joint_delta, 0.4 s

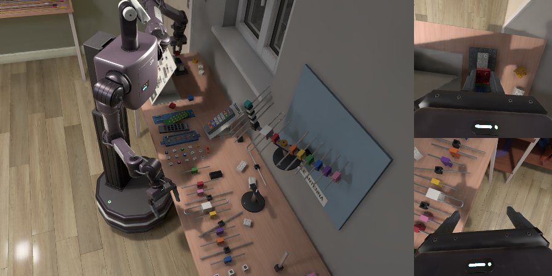R joints -7 -5 36 120 -40 -80 28, 436 -399 109, 45 -19 -88, -39 -92 0, 110. L joints 66 129 -116 78 -47 15 -1, -54 728 104, -10 10 -99, 71 70 0, 30. Torso joints 747. Base. Camera 797 -1141 1448, -20 66 -73, 92 37 9

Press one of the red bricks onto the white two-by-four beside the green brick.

L508493486493509498501490
